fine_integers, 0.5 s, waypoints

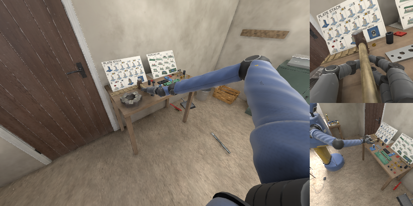R 1013 -139 855, 84 41 -35, 26 -88 -39, 5, tips 0 -10 173, 15 28 180, -15 6 174. Base. Head -14 38. Camera 143 -27 1378, 76 -19 -62, -24 -97 0
101302,-13943,85480,-22474,-220,-14019,466,0,-1011,17257,1517,2774,17995,-1517,637,17431,0,0,0,-2434,6634

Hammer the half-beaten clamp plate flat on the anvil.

101193,-13838,85528,-22096,-272,-14412,0,0,410,16480,1517,-199,16869,-1517,-142,16985,-15,14,1,-2430,6638
